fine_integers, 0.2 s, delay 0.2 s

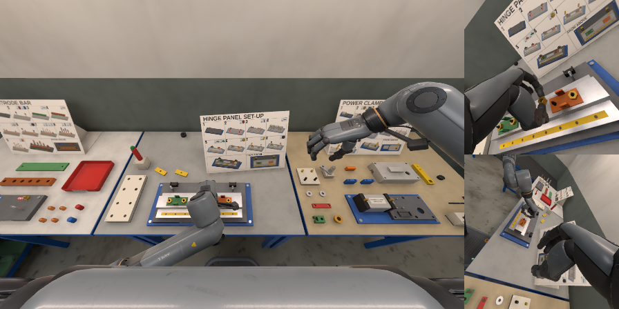R 418 -286 331, 0 1 -100, 18 98 1, 38, tips 17 20 123, 26 74 125, 6 74 124, -15 73 121. L 372 78 110, 0 0 -100, -99 -17 0, 4, tips 17 -31 107, 25 -59 109, 6 -44 65, -13 -41 58. Base. Head 0 52. Camera 125 -1 714, 61 0 -79, 0 -100 0
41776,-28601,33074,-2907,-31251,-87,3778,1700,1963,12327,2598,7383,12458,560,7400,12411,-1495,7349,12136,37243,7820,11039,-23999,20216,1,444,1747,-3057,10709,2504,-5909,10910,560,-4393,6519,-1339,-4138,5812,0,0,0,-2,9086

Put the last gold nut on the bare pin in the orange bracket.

41808,-28533,33084,-2909,-31253,-78,3740,1703,1972,12328,2571,7461,12440,560,7406,12407,-1514,7353,12133,37287,7412,10475,-24005,20272,37,0,1836,-3325,10653,2509,-5543,10748,560,-4394,6510,-1326,-4141,5805,-1,1,1,1,9084
